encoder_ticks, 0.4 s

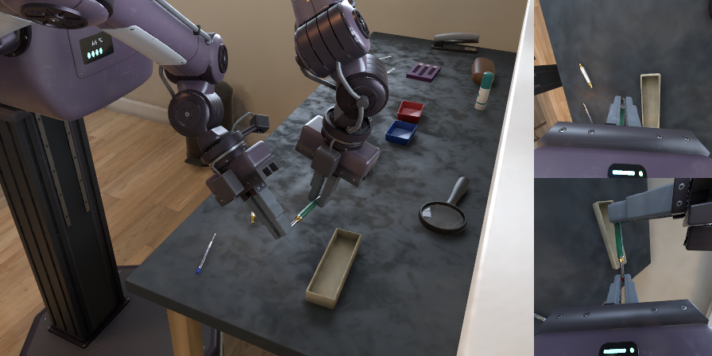R joints 113 11 -124 122 -75 -36 -60, 486 -86 103, 71 -11 -70, 69 -9 72, 6. L joints 113 -4 -131 70 -64 48 62, 509 15 103, -23 4 -97, 96 -14 -24, 8. Torso joints 639. Camera 711 -591 569, -36 74 -56, 90 44 1
3336,2175,633,3435,1191,1634,1362,6,3337,2004,554,2840,1318,2595,2756,8,639

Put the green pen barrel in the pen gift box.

3341,2127,637,3404,1194,1660,1379,6,3337,2004,554,2840,1318,2595,2756,5,639
